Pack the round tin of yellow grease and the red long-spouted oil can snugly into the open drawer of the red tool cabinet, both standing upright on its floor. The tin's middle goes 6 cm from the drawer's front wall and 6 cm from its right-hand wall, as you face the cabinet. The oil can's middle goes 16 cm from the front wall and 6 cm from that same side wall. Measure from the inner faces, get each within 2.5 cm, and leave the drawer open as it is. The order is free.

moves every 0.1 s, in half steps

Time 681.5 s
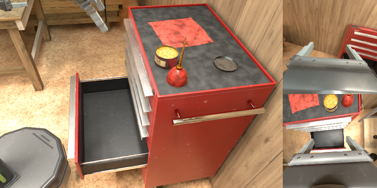C547 R471593418541590516518509402110e457504348 L345643557592507539540493409110e261619474

R498498497 L497498500
R509500495502502499500
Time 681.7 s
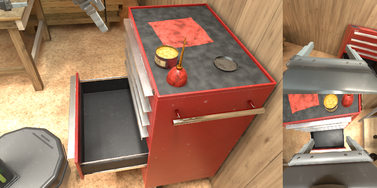C547 R471593418541590516518509402110e457504348 L345643557592507539540493409110e261619474

R524508494506504498500e509594450
R545518493508508497500e509622440
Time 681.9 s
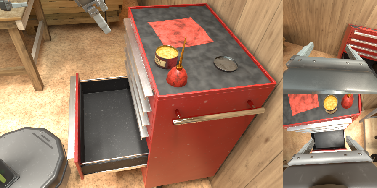C547 R475594418542589518516512402110e458513343 L345643558592507539540492409110e261619474

R568528490509514495500 L502498496
R573532496509516493500
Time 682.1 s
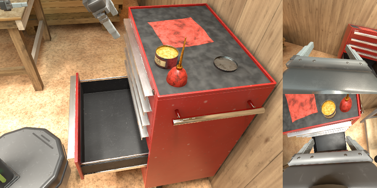C547 R483598417544588518510515402110e459526338 L345643557592507539540493409110e261619474

R561534506505516494500
R551534511501516494500
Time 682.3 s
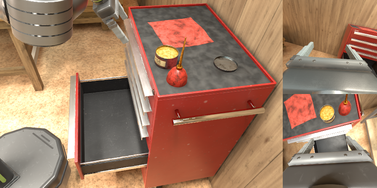C547 R490602418547587516505516401110e458546336 L345643557592507539540493409110e262619474

R556538517499520493500
R564544524497524492500
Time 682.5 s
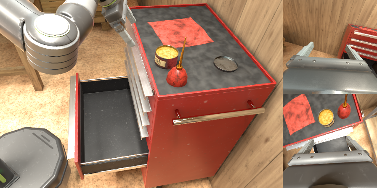C547 R497607420550586512497516401110e457565340 L345643557592507539540493409110e261619474

R568548528492526493500
R570548532488526494500
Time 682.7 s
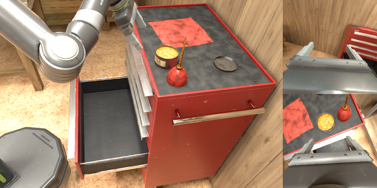C547 R505612423552585504487512402110e455581351 L345643557592507539540493409110e261619474

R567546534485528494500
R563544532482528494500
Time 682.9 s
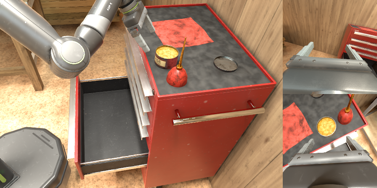C547 R513618427553584493477506403110e454592365 L345643557592507539540493409110e261619474

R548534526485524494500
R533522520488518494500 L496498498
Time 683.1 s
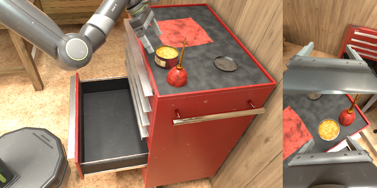C547 R518622430553583484469501405110e452597377 L345643558592507539540493409110e261619473

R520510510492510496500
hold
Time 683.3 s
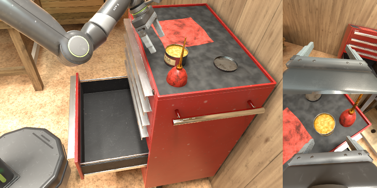C547 R520623431553582480466499406110e452598383 L345643557592507539540493409110e261619473

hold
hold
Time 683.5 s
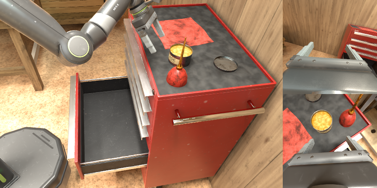C547 R520623431553582480466499406110e452598383 L345643557592507539540493409110e261619473

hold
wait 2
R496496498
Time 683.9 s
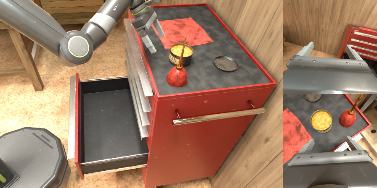C547 R520623431554582480466499406110e452598383 L345643557592507539540493409110e261619473

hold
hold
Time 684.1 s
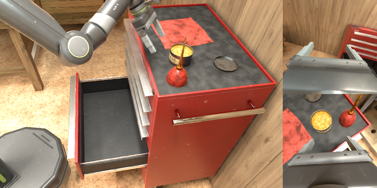C547 R520623431554582480466499406110e452598383 L345643557592507539540493409110e261619473

hold
R511494501
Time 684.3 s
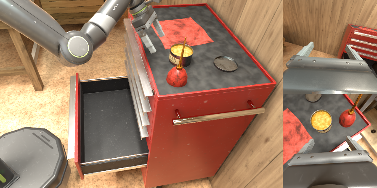C547 R520623431554582480466499406110e452598383 L345643557592507539540493409110e261619473

R526492505
R545490508
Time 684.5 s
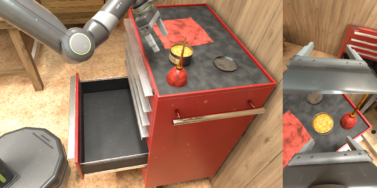C547 R524622432554582480466499406110e453597384 L345643557592507539540493409110e261619473

R557490511502500499500
R561504506
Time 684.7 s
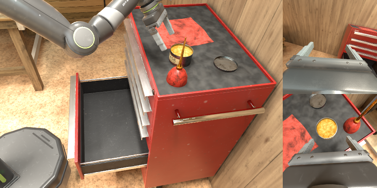C547 R531621433554582480466500406110e456594388 L345643557592507539540493409110e261619473

R557520499
R544532491
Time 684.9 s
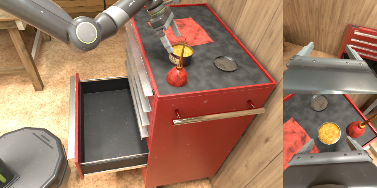C547 R538624433554582480466500406110e458592391 L345643557592507539540493409110e261619473

R531540488
R524538489
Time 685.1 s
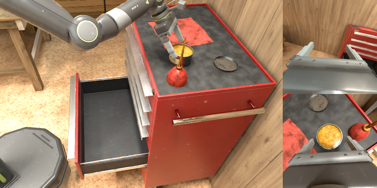C547 R541629432554582480466500406110e458591392 L345643557592507539540493409110e261619473

R519532492
R515528493
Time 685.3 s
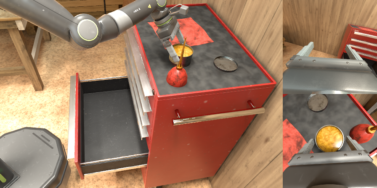C547 R544633431554582480466500406110e458591394 L345643557592507539540493409110e261619473

R512524493
R511516494
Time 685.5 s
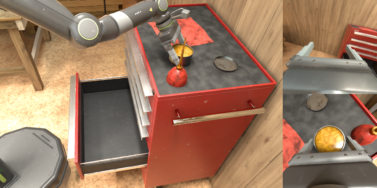C547 R545636430554582480466500406110e458591395 L345643557592507539540493409110e261619473

R506510495
R500504497
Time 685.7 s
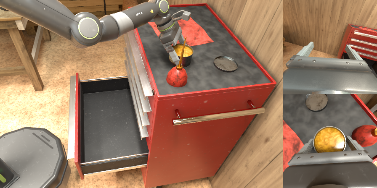C547 R546637430554582481466500406110e458590395 L345643557592507539540493409110e261619473

hold
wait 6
R498496497500500500460
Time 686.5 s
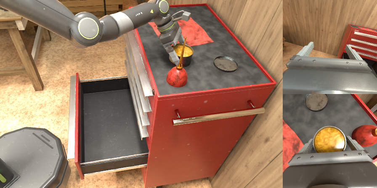C547 R546637430554582481466500406110e458590395 L345643557592507539540493409110e261619473

R498496497500500500460
R496498498502500499460
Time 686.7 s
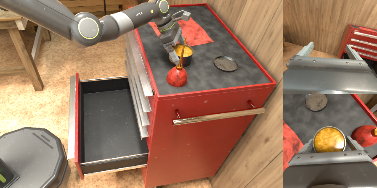C547 R546637430554582481466500406110e458590395 L345643557592507539540493409110e261619473

hold
R497498500500500500500
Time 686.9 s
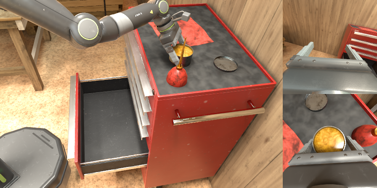C547 R546637430554582481466501406102e458591395 L345643557592507539540493409110e261619473

R497496500500500500460
R497496500500500500460
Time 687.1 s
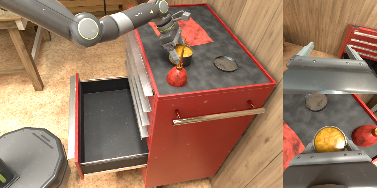C547 R546637430554582481466500406090e458591395 L345643557592507539540493409110e261619473

R499496498500500500490
R499492498500500500490
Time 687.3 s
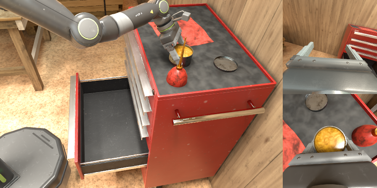C547 R546637430554582481466500406090e458591395 L345643557592507539540493409110e261619473

R497482500500500500490
R497468500
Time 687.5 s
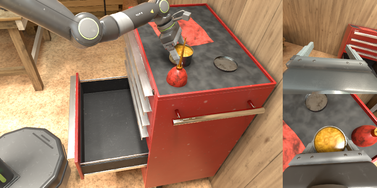C547 R546636430554582481466500406090e458590395 L345643557592507539540493409110e261619473

R494456499
R484448495500502500500
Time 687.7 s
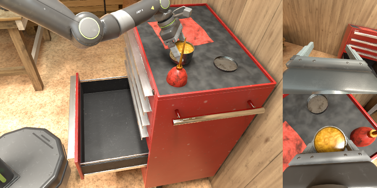C547 R546632430554582481466500406090e459589393 L345643557592507539540493409110e261619473

R471444489500504500500
R455450482500506500500
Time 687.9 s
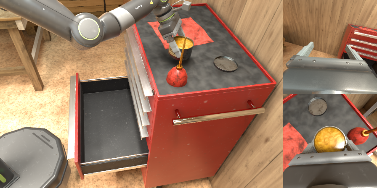C547 R543626429553582480465500406090e459589390 L345643557592507539540493409110e261619473

R437460471500510500500
R422470459500514500500
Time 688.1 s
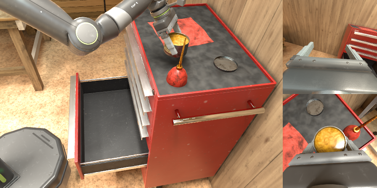C547 R537622426553582479462501408090e459590384 L345643557592507539540493409110e261619473

R413482446502516499500
R410494436502516499500
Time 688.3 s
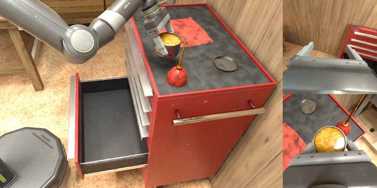C547 R527620421552582476457501410090e457592376 L345643557592507539540493409110e261619473

R412504426500518500500
R419512421500520500500
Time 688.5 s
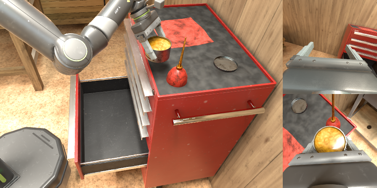C547 R518620413551582473451502413090e454592366 L345643557592507539540493408110e261619473

R425520419500520500500
R427530420500520500500
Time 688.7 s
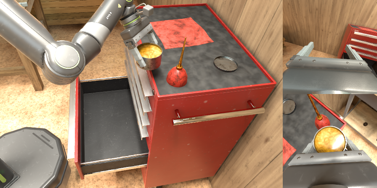C547 R510623404549582470445502417090e451591356 L345643557592507539540493408110e261619473

R429542421500524500500
R430552426501526502500
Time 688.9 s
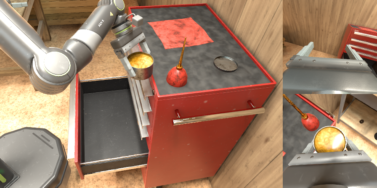C547 R502628396546582466438502422090e447591348 L345643557592507539540493408110e261619474

R433562433501528502500
R438568439500532503500
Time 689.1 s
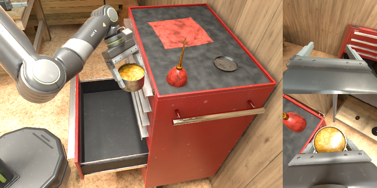C547 R495635388542582462430503429090e441592343 L345643557592507539540493409110e261619474

R442574449498536501500
R449576461498536501500
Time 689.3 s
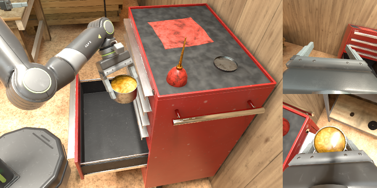C547 R489643382535583456421502439090e436597341 L345643557592507539540493409110e261619474

R455574472500536500500
R462568481500536500500
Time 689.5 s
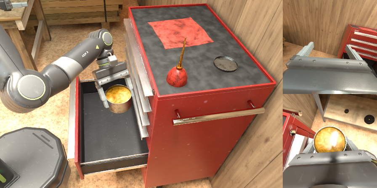C547 R484652379529583452413501451090e430602343 L345643557592507539540493409110e261619474

R466564489500536500500
R468562497500536500500
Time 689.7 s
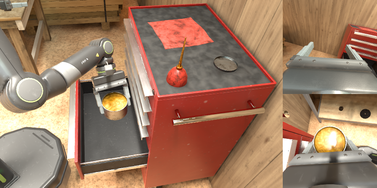C547 R480660378521583448407501464090e427606346 L345643557592507539540493409110e261619474

R465558504498538501500
R465554510498536501500
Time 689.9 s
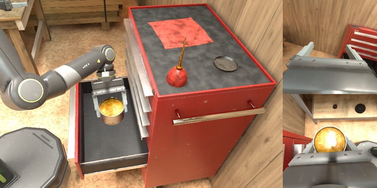C547 R477667378513582445402500478090e425610351 L345643557592507539540493409110e261619474

R464550513500536500500
R462546517502536499500
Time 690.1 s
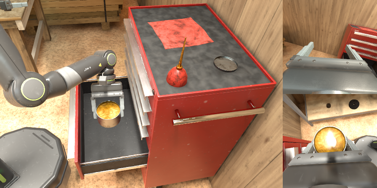C547 R473673379505582443400500492090e424613356 L345643557592507539540493409110e261619474

R462542519502536499500
R459538522500536500500
